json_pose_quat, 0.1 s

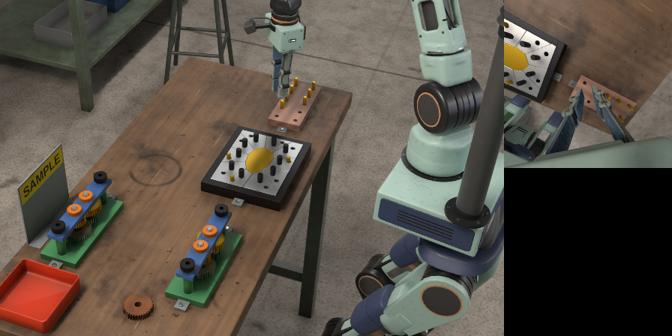R 465 -107 98, 0 1 -100, 79 -61 0, 21. Base. Camera -248 1374 1126, 37 -70 -62, -87 -49 3
{"arm": {"position": [0.465, -0.107, 0.098], "rotation": [0.003, -0.898, -0.439, -0.001], "gripper": 0.021}, "base": [0.000, 0.000, 0.000]}

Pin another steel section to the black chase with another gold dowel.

{"arm": {"position": [0.468, -0.130, 0.093], "rotation": [-0.001, -0.899, -0.439, 0.000]}}
